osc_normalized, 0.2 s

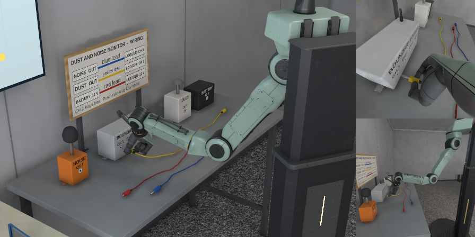R 606 398 38, 22 42 -88, 53 -81 -26, 3, tips 24 40 128, 24 70 131, 8 54 75, -14 52 67. Base. Camera -1298 892 1120, 85 -31 -42, -35 -94 0

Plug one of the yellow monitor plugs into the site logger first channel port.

[0.027, 0.026, -0.006, 0.000, 0.000, 0.000, 1.00, 0.000, 0.000, 0.000, 0.000, 0.000, 0.000, 0.000, 0.000, 0.000, 0.000, 0.000, 0.000, 0.000, 0.000, 0.000]
